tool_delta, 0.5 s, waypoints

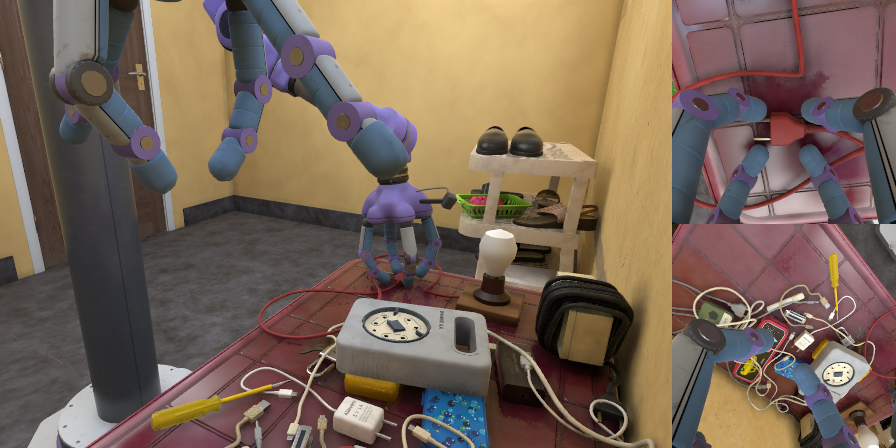R -98 42 285, 0 100 0, 51 0 86, 33, tips 0 -27 178, 143 0 160, 0 26 179, -143 0 160. L 134 331 760, 13 99 -9, 13 -11 -98, 52, tips 0 36 179, 36 0 179, 0 -36 179, -36 0 178. Camera 893, 0 29 96, 100 -1 0

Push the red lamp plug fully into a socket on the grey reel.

R500500500500500500501t500500500i503500497m500500500r497500497 L486488499506494500490t500494498i492500497m500507497r507500497
